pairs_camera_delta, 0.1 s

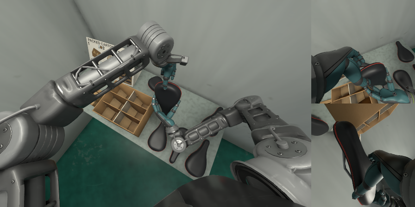R 60 -21 594, 24 -97 1, -93 -23 28, 96, tips 16 -13 122, 22 106 123, 4 110 123, -12 108 121. L 54 -95 499, 2 67 74, -37 70 -62, 58, tips 15 -11 124, 24 -85 126, 6 -82 125, -10 -40 66. Base. Head -30 68. Camera 896, 0 -38 -93

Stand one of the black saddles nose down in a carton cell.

R: position x=+0 y=+0 z=+0 rotation rx=-0.1 ry=+0.0 rz=+0.0 grip=-5 thumb thumb_x=-2 thumb_y=+43 thumb_z=+3 index index_x=-1 index_y=-21 index_z=+4 middle middle_x=-1 middle_y=-14 middle_z=+2 ring ring_x=+2 ring_y=-11 ring_z=+3 | L: position x=+1 y=+16 z=+17 rotation rx=-0.2 ry=+0.1 rz=+0.1 grip=-7 thumb thumb_x=+0 thumb_y=-4 thumb_z=+0 index index_x=+0 index_y=+3 index_z=+0 middle middle_x=+0 middle_y=+5 middle_z=+0 ring ring_x=+0 ring_y=+0 ring_z=-1 | base forward=+0 left=+0 turn_left=+0.0 | head pan=-0.2 tilt=+0.0
